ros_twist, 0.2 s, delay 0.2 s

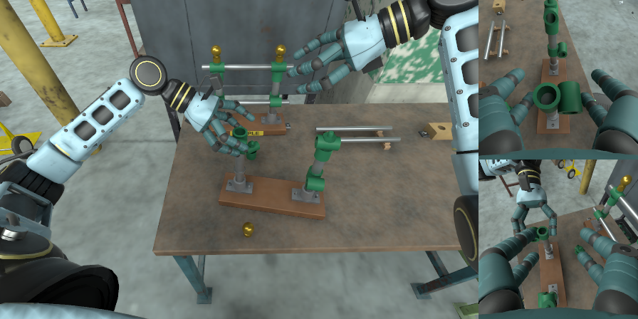R 551 87 399, -8 80 -60, 99 10 0, 55, tips 19 -35 131, 19 36 131, -19 35 131, -19 -35 131. L 477 179 262, 19 -81 -56, -97 -23 1, 84, tips 18 50 131, 19 -50 131, -19 -38 133, -19 39 132. Base. Camera 127 33 609, 61 26 -75, 40 -92 0

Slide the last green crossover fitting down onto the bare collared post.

right_twist: {linear: {x: 0.000, y: 0.000, z: 0.000}, angular: {x: 0.00, y: 0.00, z: 0.00}}
right_gripper: {position: 0.054}
right_thumb: {thumb_x: 0.000, thumb_y: 0.000, thumb_z: 0.000}
right_index: {index_x: 0.000, index_y: 0.000, index_z: 0.000}
right_middle: {middle_x: 0.000, middle_y: 0.000, middle_z: 0.000}
right_ring: {ring_x: 0.000, ring_y: 0.000, ring_z: 0.000}
left_twist: {linear: {x: 0.003, y: -0.001, z: -0.110}, angular: {x: 0.00, y: 0.00, z: 0.00}}
left_gripper: {position: 0.083}
left_thumb: {thumb_x: 0.000, thumb_y: 0.000, thumb_z: 0.000}
left_index: {index_x: 0.000, index_y: 0.000, index_z: 0.000}
left_middle: {middle_x: 0.000, middle_y: 0.000, middle_z: 0.000}
left_ring: {ring_x: 0.000, ring_y: 0.000, ring_z: 0.000}
cmd_vel: {linear: {x: 0.000, y: 0.000}, angular: {z: 0.00}}
